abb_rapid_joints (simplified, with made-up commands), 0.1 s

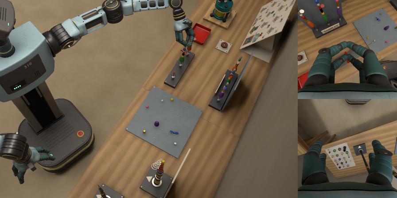R joints 129 33 -111 81 -59 97 134, 499 -172 1132, 0 0 -100, 0 100 0, 112, tips 19 -66 131, 19 66 131, -19 66 131, -19 -66 131. L joints -20 91 30 38 121 -77 26, 412 740 1029, 66 -12 -74, -18 -98 0, 0, tips 19 5 131, 19 -6 131, -19 -5 130, -19 4 131. Torso joints 665. Base. Camera 966 -86 2239, -32 34 -88, 66 75 5
T_ROB_R: MoveAbsJ [129.2,33.4,-110.8,81.3,-58.7,97.4,134.0], v10, fine, tool0;
T_ROB_R: g_MoveTo 111.7;
T_ROB_R: Set_thumb [18.6,-65.8,131.2];
T_ROB_R: Set_index [18.6,65.7,131.2];
T_ROB_R: Set_middle [-18.6,65.7,131.2];
T_ROB_R: Set_ring [-18.6,-65.7,131.2];
T_ROB_L: MoveAbsJ [-20.5,91.1,29.8,38.1,120.8,-76.8,25.6], v10, fine, tool0;
T_ROB_L: g_MoveTo 0.0;
T_ROB_L: Set_thumb [18.6,4.7,130.5];
T_ROB_L: Set_index [18.6,-6.0,130.7];
T_ROB_L: Set_middle [-18.6,-4.5,130.4];
T_ROB_L: Set_ring [-18.6,3.8,130.5];
Set_torso [665.0];
Set_base [0.0,0.0,0.0];

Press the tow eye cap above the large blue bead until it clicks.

T_ROB_R: MoveAbsJ [129.1,33.1,-110.8,81.0,-58.7,97.4,134.0], v20, fine, tool0;
T_ROB_L: MoveAbsJ [-23.4,92.2,27.8,37.0,125.6,-75.3,24.0], v150, fine, tool0;
T_ROB_L: Set_thumb [18.6,2.0,129.7];
T_ROB_L: Set_index [18.6,-1.6,128.7];
T_ROB_L: Set_middle [-18.6,-1.1,128.4];
T_ROB_L: Set_ring [-18.6,0.4,128.6];
